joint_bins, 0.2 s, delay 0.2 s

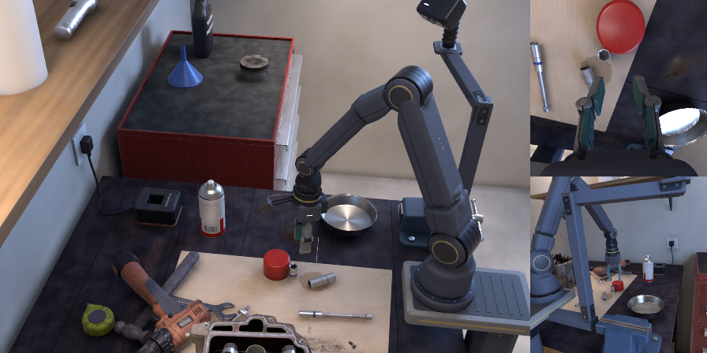R joints 30 22 4 125 -1 32 -45, 412 -145 958, 3 1 -100, 33 -94 0, 37. Camera 378 979 2000, 9 -79 -61, -99 -12 1

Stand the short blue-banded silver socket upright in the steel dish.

116 131 122 127 131 127 157 99
